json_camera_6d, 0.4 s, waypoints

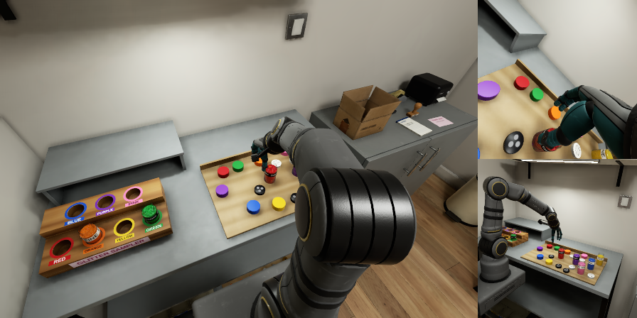R 67 7 708, 0 71 71, -33 -67 67, 55, tips 13 6 105, 18 73 106, 3 73 106. Base. Camera 1485, 0 -70 -71
{"arm": {"position": [0.067, 0.007, 0.708], "rotation": [-0.945, 0.230, -0.234, -0.328, -0.667, 0.669], "gripper": 0.055, "thumb": [0.013, 0.006, 0.105], "index": [0.018, 0.073, 0.106], "middle": [0.003, 0.073, 0.106]}, "base": [0.000, 0.000, 0.000]}

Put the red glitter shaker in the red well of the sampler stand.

{"arm": {"position": [0.113, 0.004, 0.734], "rotation": [-0.973, 0.164, -0.165, -0.233, -0.686, 0.690], "gripper": 0.055, "thumb": [0.013, 0.005, 0.105], "index": [0.018, 0.073, 0.106], "middle": [0.003, 0.072, 0.106]}, "base": [0.000, 0.000, 0.000]}
